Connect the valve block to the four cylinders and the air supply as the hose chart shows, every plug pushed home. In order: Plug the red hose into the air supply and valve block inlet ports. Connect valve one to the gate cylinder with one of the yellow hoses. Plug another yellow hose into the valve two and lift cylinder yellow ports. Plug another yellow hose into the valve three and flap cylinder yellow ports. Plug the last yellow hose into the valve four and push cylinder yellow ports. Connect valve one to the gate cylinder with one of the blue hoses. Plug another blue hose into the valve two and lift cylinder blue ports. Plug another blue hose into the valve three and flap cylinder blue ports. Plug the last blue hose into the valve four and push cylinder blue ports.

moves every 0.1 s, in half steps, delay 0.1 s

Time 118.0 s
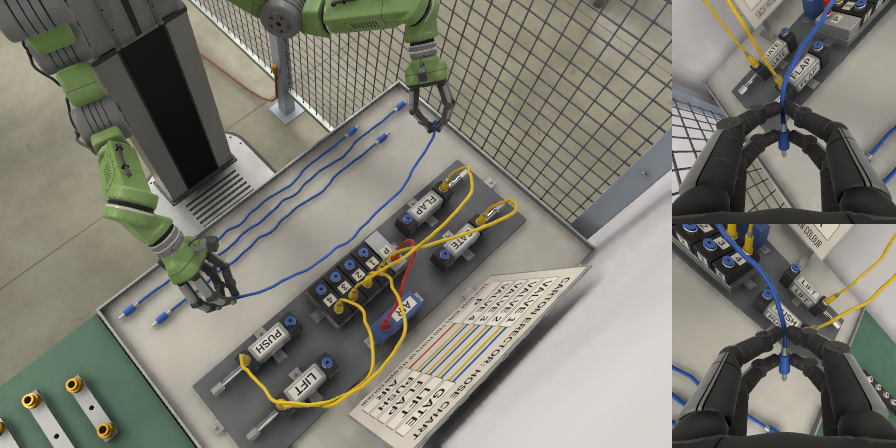C566 R453751323557568455479459411001t518492648i518509648m482512647r482488646e381736414 L562751425523564427406534501001t518507648i518490648m482488646r482512646e475730488

R518486493496516465500 L508486489468488506500
R519488491497516463500 L508488489468490506500
R520490493499514464500 L508490489468490506500
R519490494500512463500 L507490488468490509500
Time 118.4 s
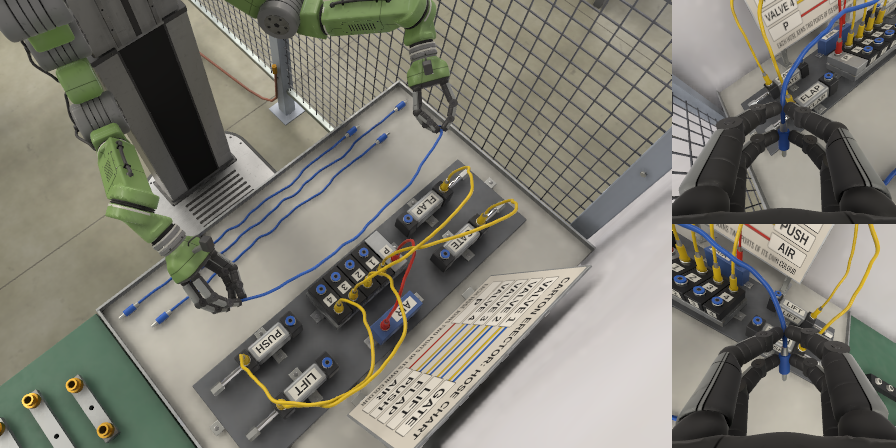C566 R457748321568551447459466415001t518492648i518509648m482512647r482488646e379739419 L564748422526547416405528486001t518507648i518490648m482488646r482512646e473732490

R518492496500512463500 L507492488470490510500i500521490
R518494496502512464500 L508494486470492510500
R518496499504510464500 L509494484472492511500
R520500503506510462500 L509498484474492515500
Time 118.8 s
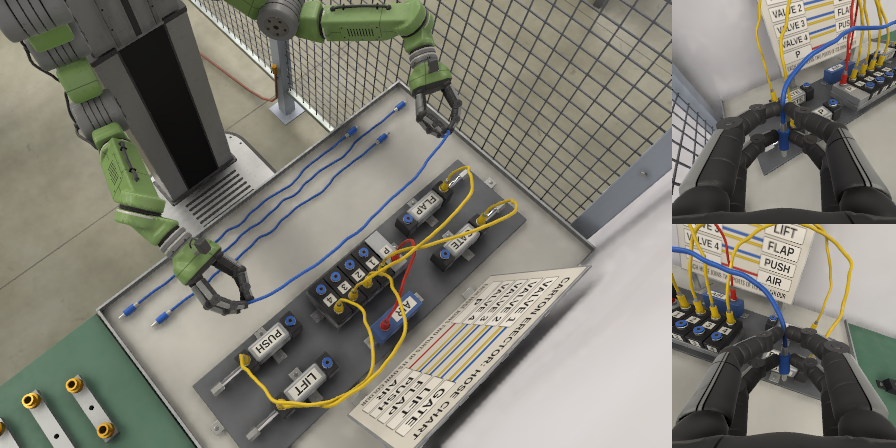C566 R462746320574533442445481419000t518492648i518509648m482512647r482488646e377742422 L566746418529530409404515475001t518507648i518490648m482488646r482512646e473734490

R523502509507510463500 L508500479477494515500
R535502526503510465500 L502500467479496512500
R550502544498512469500 L495500456481496509500
R562502561493510475500 L484500451486498505500
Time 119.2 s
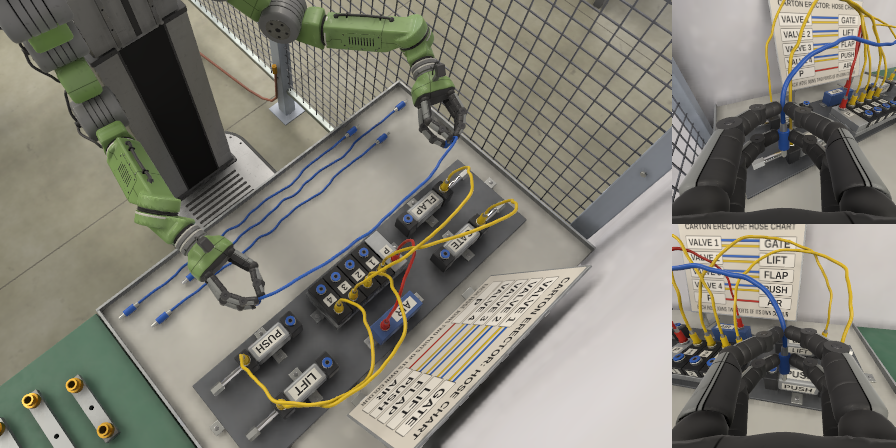C566 R470747325575516436436498424000t518493648i518508648m482512647r482488646e376743425 L567746411530518406405501470001t518506647i518489648m482488646r482512646e474735488

R572500570489502482500 L475498447490498500500
R576498576487492483500 L469498445492496497500
R577498574488486486500 L465500442495496496500
R577500574491482488500 L464500444497496498500
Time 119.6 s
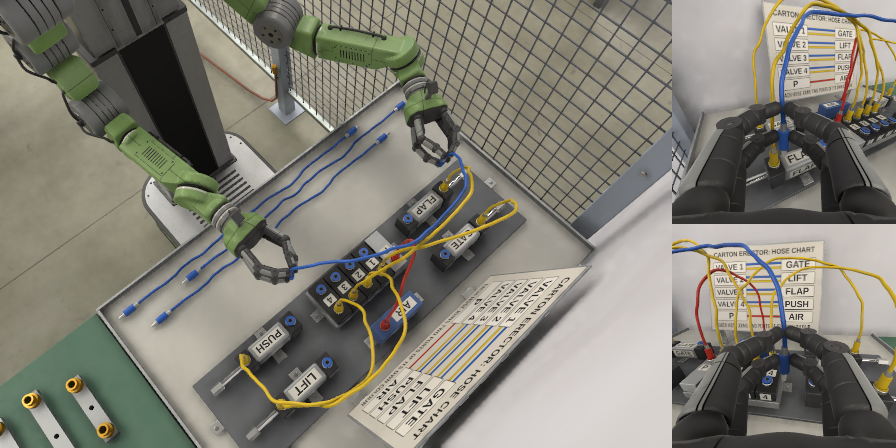C566 R486746340579502438438500421000t518493648i518508647m482512647r482488646e376742426 L562746399532513406405500468001t518506647i518489648m482488646r482512646e470737486

R579500575493480490500 L465498442494496498500
R580500576493480490500 L467500441494494498500
R580502576493480490500e534518488 L469502440494494498500
R577506574494484491500e538516488 L477506433494492498500e496512492
